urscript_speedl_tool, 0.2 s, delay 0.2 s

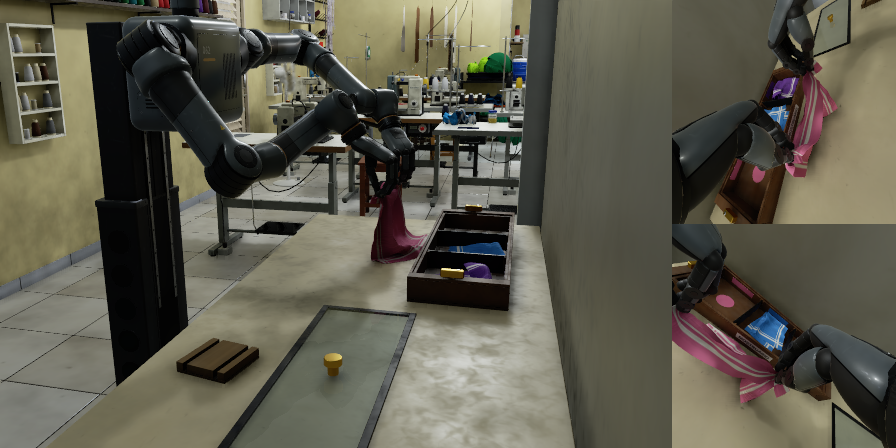R 104 322 1507, 0 100 1, 97 0 -24, 0, tips 17 42 124, 24 56 124, 6 54 125, -13 49 121. L 154 328 1675, 0 100 1, -42 -1 91, 0, tips 16 -38 125, 24 -52 125, 6 -50 126, -13 -48 121. Base. Camera 501, 0 26 97, 100 1 0

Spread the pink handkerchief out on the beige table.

speedl(in_tool([0.002, -0.137, 0.147, 0.00, 0.00, 0.00]), a=5) # right
rq_move(255) # right
set_thumb([0.000, 0.000, 0.000]) # right
set_index([0.000, 0.000, 0.000]) # right
set_middle([0.000, 0.000, 0.000]) # right
set_ring([0.000, 0.000, 0.000]) # right
speedl(in_tool([0.109, 0.092, 0.143, 0.00, 0.00, 0.00]), a=5) # left
rq_move(255) # left
set_thumb([0.000, 0.000, 0.000]) # left
set_index([0.000, 0.000, 0.000]) # left
set_middle([0.000, 0.000, 0.000]) # left
set_ring([0.000, 0.000, 0.000]) # left
set_base([0.000, 0.000, 0.00])
